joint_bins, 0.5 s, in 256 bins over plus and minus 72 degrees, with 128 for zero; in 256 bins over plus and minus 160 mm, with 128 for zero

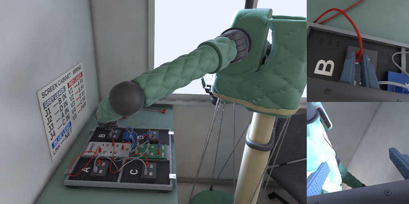R joints -45 29 -11 131 -8 76 58, 244 -188 1178, 20 47 86, 98 -15 -14, 110. L joints 65 68 -102 103 111 -24 -55, 688 355 951, 29 -61 -74, -90 -43 0, 11. Torso joints 933. Base. Camera -109 1272 1664, 44 -80 -41, -87 -48 1

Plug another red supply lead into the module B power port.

128 128 128 128 128 128 128 255 131 125 125 127 114 124 144 0 128 128 128 128
